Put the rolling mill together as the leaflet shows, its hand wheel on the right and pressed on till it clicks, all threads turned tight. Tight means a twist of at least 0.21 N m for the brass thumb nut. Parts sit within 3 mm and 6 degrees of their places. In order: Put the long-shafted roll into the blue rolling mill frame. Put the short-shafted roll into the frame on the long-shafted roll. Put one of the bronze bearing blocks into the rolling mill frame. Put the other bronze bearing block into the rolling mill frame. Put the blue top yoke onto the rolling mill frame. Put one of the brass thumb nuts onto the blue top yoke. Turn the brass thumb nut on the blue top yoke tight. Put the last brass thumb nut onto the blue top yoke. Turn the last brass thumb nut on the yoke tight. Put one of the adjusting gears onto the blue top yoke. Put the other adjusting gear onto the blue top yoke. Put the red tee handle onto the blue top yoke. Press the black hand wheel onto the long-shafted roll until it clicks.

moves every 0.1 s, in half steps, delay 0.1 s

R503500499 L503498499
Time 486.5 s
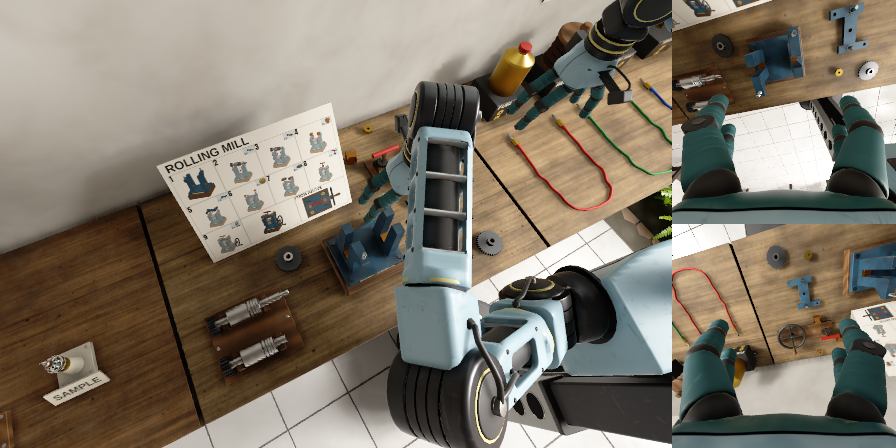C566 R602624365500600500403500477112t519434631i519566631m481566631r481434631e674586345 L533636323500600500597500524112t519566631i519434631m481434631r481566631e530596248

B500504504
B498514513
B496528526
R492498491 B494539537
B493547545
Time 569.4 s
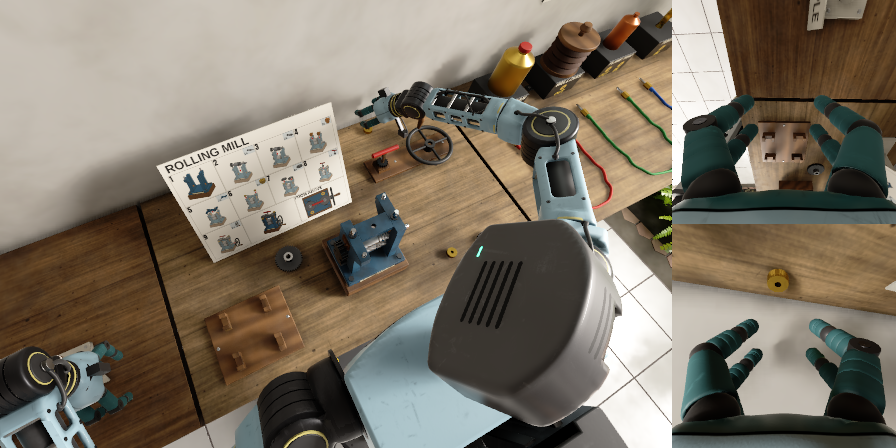C566 R532707436455574549426500433051t519466631i519534631m481534631r481466631e607638358 L402680251500600500456500590061t519539631i519461631m481461631r481539631e443656194

hold
hold
hold
hold
R501512498t500501500i500498500m500498500r500502500
R501524498500498500500t500506500i500491499m500491499r500509499
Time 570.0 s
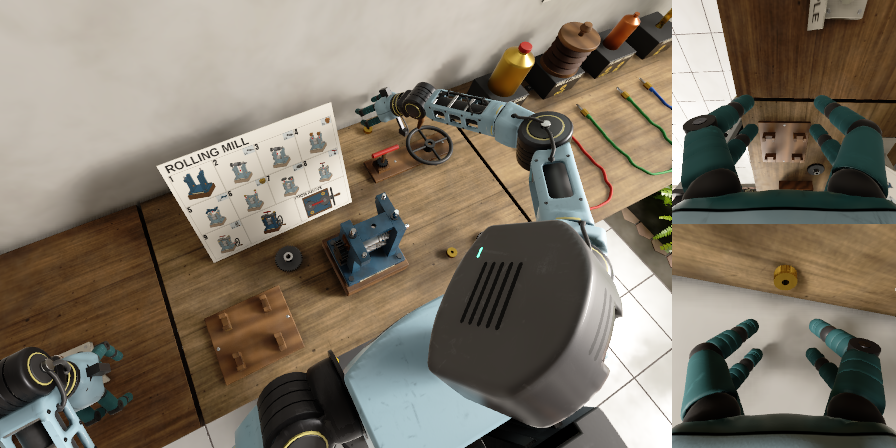C566 R532708438453573550427500432051t519466631i519534631m481534631r481466631e607639358 L402680251500600500456500590061t519539631i519461631m481461631r481539631e443656194

R498546499t500501500i500498500m500498500r500502500
R498560499t500507499i500489498m500490498r500510498
R498566499t499500500i500500501m500500501r500500501
R501562498t500505499i500492499m500492499r500507499
R503544499t500499501i500503501m500503501r500497501
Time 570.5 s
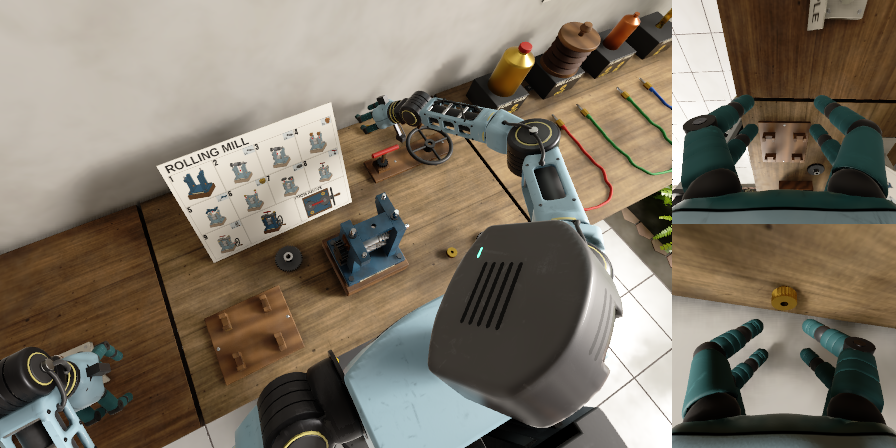C566 R531718438453573549428500431039t519471630i519526631m481527630r481474630e602647358 L402680251500600500456500590061t519539631i519461631m481461631r481539631e443656194

R503528499
R503514499
hold
hold
Rt500506500i500494500m500494500r500505500
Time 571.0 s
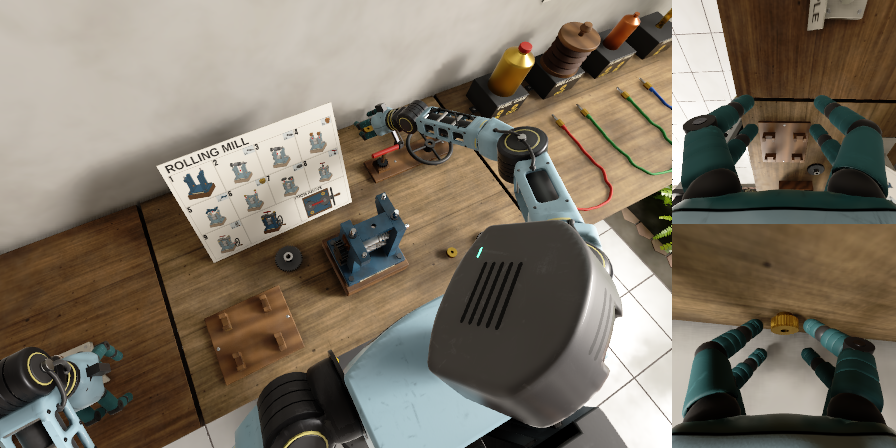C566 R531723438453573549428500431041t519471631i519528631m481529631r481472631e601649357 L402680251500600500456500590061t519539631i519461631m481461631r481539631e443656194

Rt500512500i500488500m500488500r500511500
Rt500512500i500488500m500488500r500511500
Rt500511500i500489500m500488500r500511500
Rt500500499i500500499m500495500r500504500
Rt500499499m500496500r500504500
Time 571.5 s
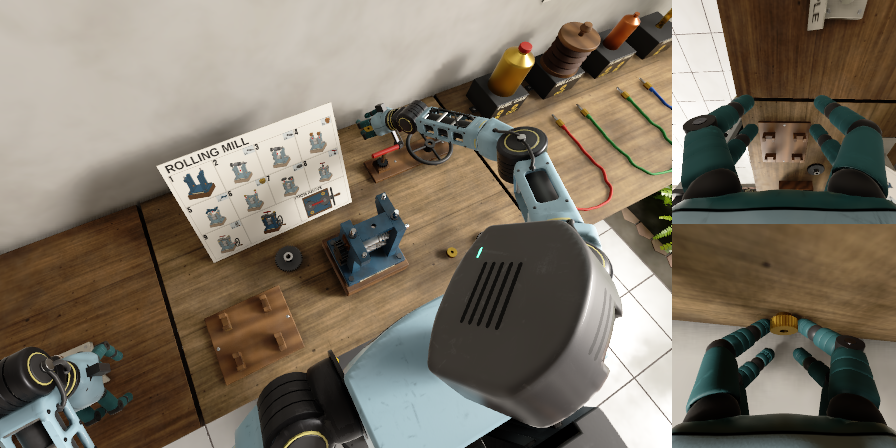C566 R531723438453573550428500431023t519481632i519520632m481516631r481483631e601649357 L402680251500600500456500590061t519539631i519461631m481461631r481539631e443656194

Rt500506498i500492497m500496498r500503499
Rt500512497i500483495m500489495r500511496
Rt500517495i500476492m500482492r500517493
Rt500517494i500475490m500484492r500517492
Rm500489495r500511495
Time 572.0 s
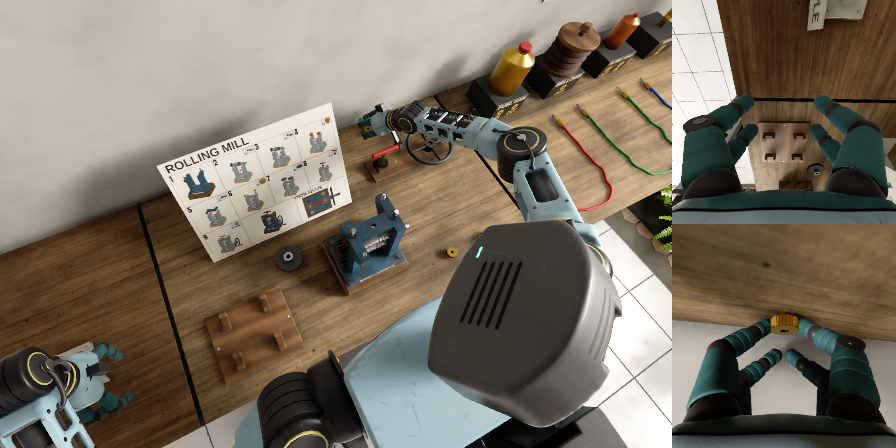C566 R531723438453573550428500431021t519483631i519520631m481505627r481493628e601649357 L402680251500600500456500590061t519539631i519461631m481461631r481539631e443656194

Rr500510495
Rt500515494
hold
hold
R503492499
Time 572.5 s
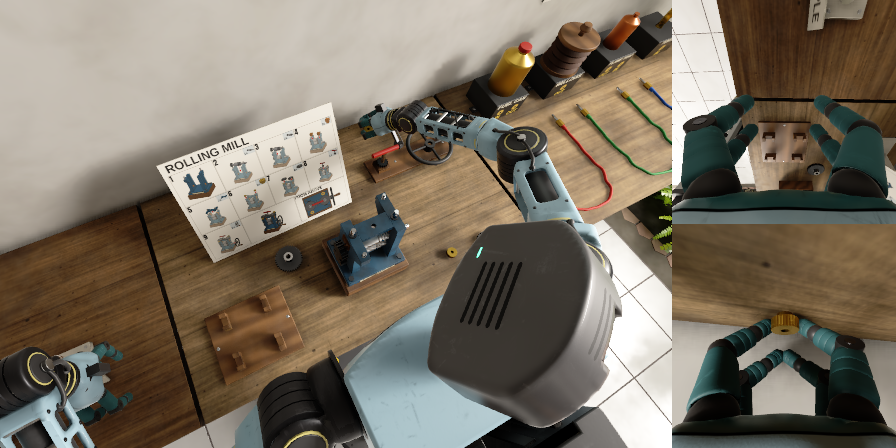C566 R531723438453573550428500431020t519483631i519520631m481505627r481493628e601649357 L402680251500600500456500590061t519539631i519461631m481461631r481539631e443656194

R503484499
R503466497e509474505
R502448494500498500500e518462504
R503428484500492500500e530450505
R504412468500486500500e553448498
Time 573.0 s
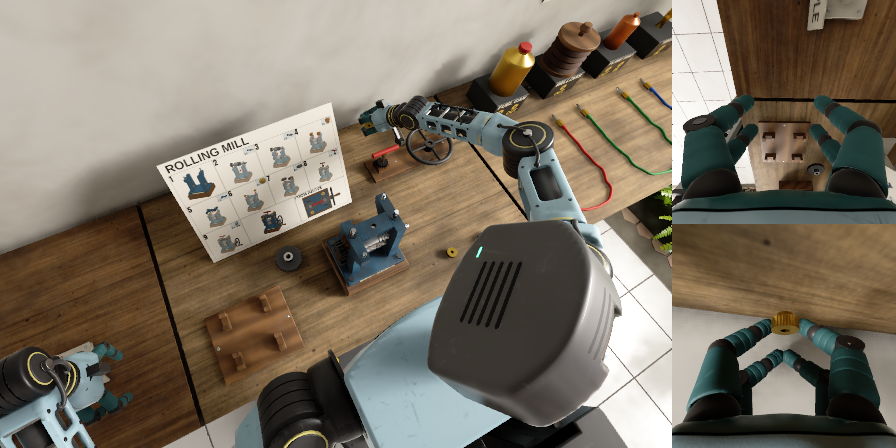C566 R531716437453573549428500430020t519483631i519520631m481505627r481493628e604644358 L402680251500600500456500590061t519539631i519461631m481461631r481539631e443656194

R504406442500474500500e572450492
R504406417500462500500e582456486
R503412392500448500500e591468477
R501418372499438502500e591480472
R502422362498432499500e581490469
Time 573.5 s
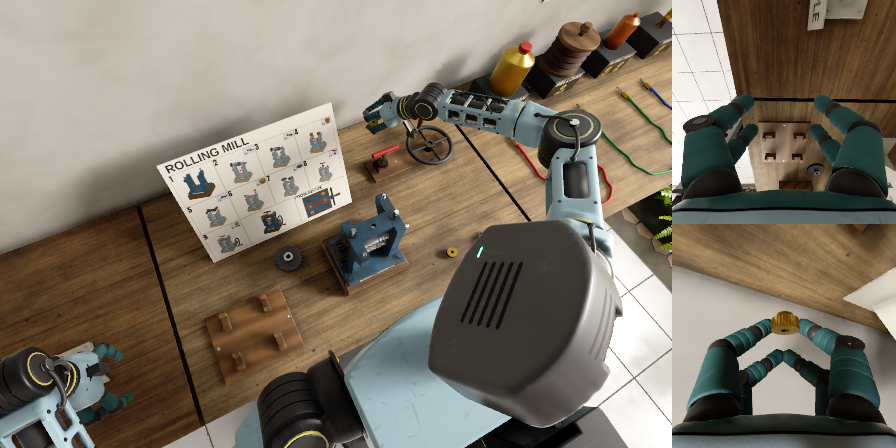C566 R531698421442573536448501414020t519483631i519520631m481505627r481493628e620635355 L402680251500600500456500590061t519539631i519461631m481461631r481539631e443656194

R502422358498430499500e571492468
R500422357498430499500e560488469
R500422357497430501500
R500424357497430501500
R500422357499428502500
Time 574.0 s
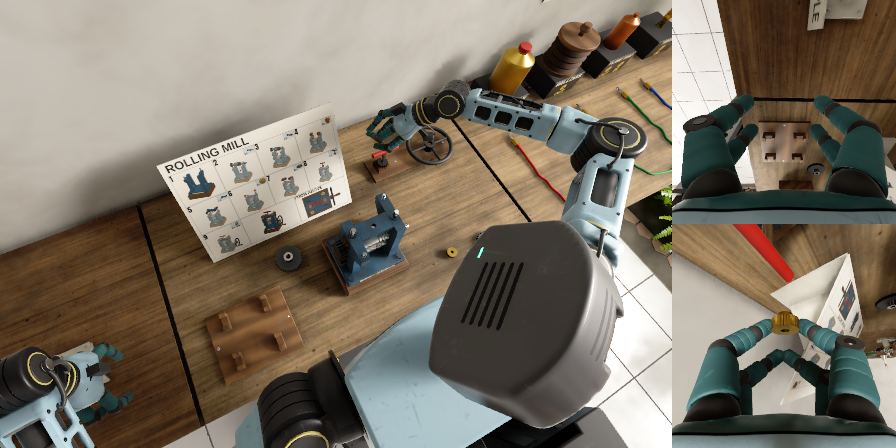C566 R531683392432573506493501400020t519483631i519520631m481505627r481493628e633633349 L402680251500600500456500590061t519539631i519461631m481461631r481539631e443656194

R500424357499428502500
R500424357498428499500
R500428357498428499500e498480499
R499432359498430499500
R500442370497436501500
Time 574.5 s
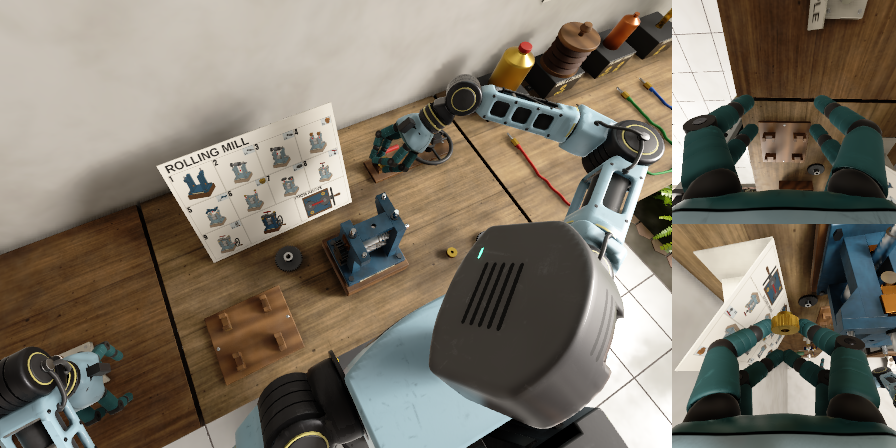C566 R531668363438574474540501408020t519483631i519520631m481505627r481493628e635630347 L402680251500600500456500590061t519539631i519461631m481461631r481539631e443656194

R501454385497444501500
R501470412498456499500
R501484437498468499500
R501492465498480499500
hold
